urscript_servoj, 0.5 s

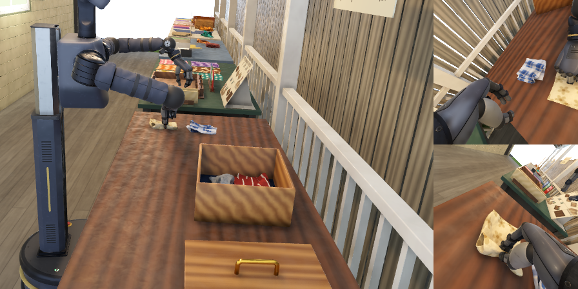R joints 73 0 -99 88 66 -43 11, 401 210 18, 1 3 -100, 12 99 3, 0, tips 14 36 125, 24 49 125, 7 51 126, -10 43 56, -22 42 51. L joints 68 82 -62 101 100 -62 -19, 504 400 186, -1 0 -100, -82 58 1, 21, tips 16 -29 124, 23 -65 125, 7 -65 125, -10 -40 66, -21 -39 60. Torso joints 641. Base. Camera 192 -1923 686, 21 92 -33, 98 -19 8
servoj([1.2808, 0.0073, -1.7232, 1.5430, 1.1569, -0.7452, 0.1929]) # right
rq_move(255) # right
set_thumb([0.014, 0.036, 0.125]) # right
set_index([0.024, 0.049, 0.125]) # right
set_middle([0.007, 0.051, 0.126]) # right
set_ring([-0.010, 0.043, 0.056]) # right
set_little([-0.022, 0.042, 0.051]) # right
servoj([1.1810, 1.4385, -1.0776, 1.7693, 1.7467, -1.0756, -0.3371]) # left
rq_move(199) # left
set_thumb([0.016, -0.029, 0.124]) # left
set_index([0.023, -0.065, 0.125]) # left
set_middle([0.007, -0.065, 0.125]) # left
set_ring([-0.010, -0.040, 0.066]) # left
set_little([-0.021, -0.039, 0.060]) # left
set_torso([0.641])
set_base([0.000, 0.000, 0.0000])

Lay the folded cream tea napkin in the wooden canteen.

servoj([1.3506, -0.0184, -1.6614, 1.5561, 1.2309, -0.8261, 0.1972]) # right
set_thumb([0.017, 0.055, 0.117]) # right
set_index([0.021, 0.040, 0.121]) # right
set_middle([0.005, 0.041, 0.121]) # right
set_little([-0.021, 0.041, 0.051]) # right
set_middle([0.006, -0.065, 0.126]) # left
set_little([-0.021, -0.039, 0.059]) # left
